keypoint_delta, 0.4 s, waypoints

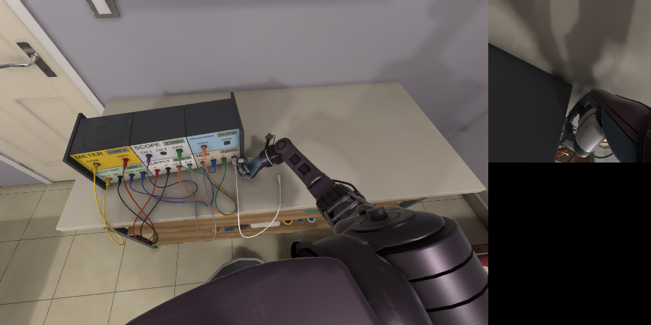R -40 632 384, -100 -4 -1, -3 98 -21, 0, tips 13 32 90, 16 43 91, 6 38 52, -8 35 47, -18 35 43. Base. Head -21 58. Camera 1477, 0 85 53, 100 0 0

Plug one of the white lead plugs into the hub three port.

R501500499500500513500500513t504518488i504483486m500500500r500499501l500500500 B500500500
